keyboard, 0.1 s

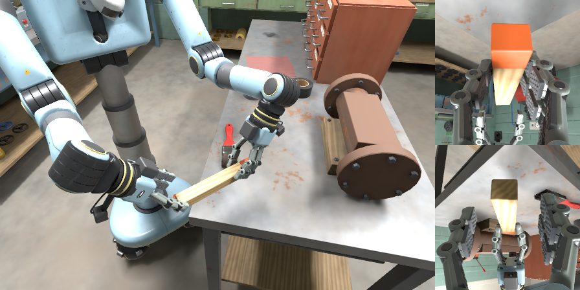R -99 474 339, 51 79 34, -55 0 83, 68. L 45 502 431, -42 85 -31, 58 -1 -82, 32. Camera 1480, -1 69 72, 100 1 0

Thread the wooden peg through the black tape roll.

R> d6 f7 w3 L> x9
